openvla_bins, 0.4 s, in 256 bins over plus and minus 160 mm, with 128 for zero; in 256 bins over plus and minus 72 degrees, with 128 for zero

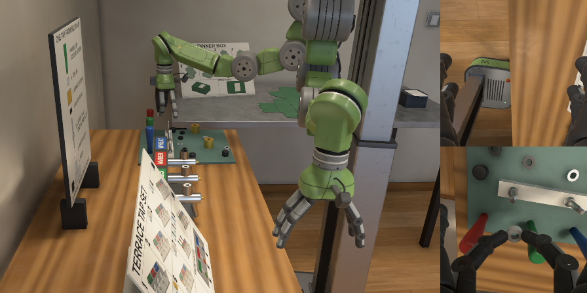R -213 -137 1646, -4 92 39, 33 38 -86, 126, tips 18 -79 146, 18 98 133, -18 16 147, -18 -15 147. L 183 167 803, -4 92 39, -100 -1 -8, 126, tips 18 74 147, 18 -74 147, -18 -74 147, -18 74 147. Base. Camera 648, 4 -92 -39

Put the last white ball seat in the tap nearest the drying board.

136 126 102 128 129 129 255 128 128 128 128 128 128 128 128 128 128 128 128 128 128 128 128 128 128 255 128 128 128 128 128 128 128 128 128 128 128 128 128 128 128
